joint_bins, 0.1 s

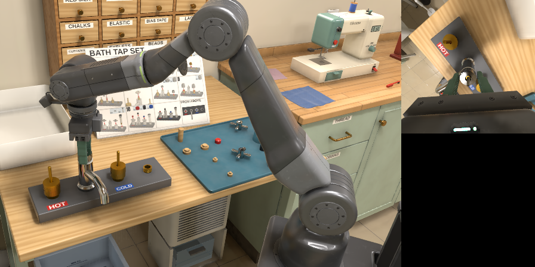R joints -5 46 64 0 69 -15, 662 -12 141, 0 0 -100, 35 -94 0, 43. Torso joints 426. Camera 158 769 760, 22 -83 -51, -95 -30 9

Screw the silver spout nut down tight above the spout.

128 128 128 128 128 88 99 128
